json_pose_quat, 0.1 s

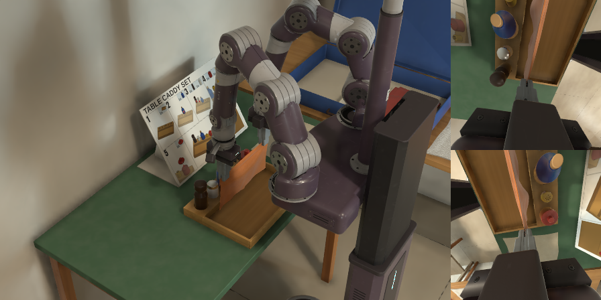R 346 -113 977, -1 -1 -100, 100 0 -1, 2. L 348 107 978, 0 0 -100, -100 0 0, 2. Base. Camera -555 1329 2293, 46 -63 -62, -81 -59 -1
{"right": {"position": [0.346, -0.113, 0.977], "rotation": [0.000, -0.707, -0.707, 0.004], "gripper": 0.002}, "left": {"position": [0.348, 0.107, 0.978], "rotation": [0.001, 0.708, -0.706, -0.002], "gripper": 0.002}, "base": [0.000, 0.000, 0.000]}

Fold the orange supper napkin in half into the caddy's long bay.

{"right": {"position": [0.349, -0.114, 0.969], "rotation": [0.000, -0.707, -0.707, 0.005], "gripper": 0.000}, "left": {"position": [0.353, 0.107, 0.970], "rotation": [0.000, 0.709, -0.705, -0.002], "gripper": 0.000}}
